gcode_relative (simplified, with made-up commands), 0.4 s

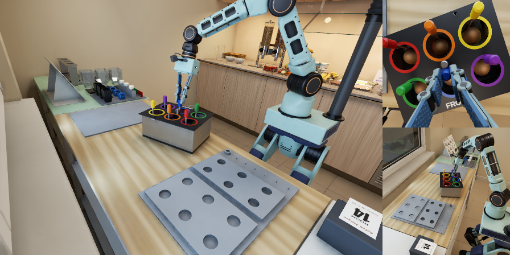R 454 -354 196, 25 7 -97, 30 -95 1, 17. Base. Camera 992 341 491, -59 -67 -45, -77 64 7

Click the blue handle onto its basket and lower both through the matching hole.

G91 G1 X0.3 Y-0.7 Z-0.8 A-0.1 B-0.2 C-0.1 S29.8
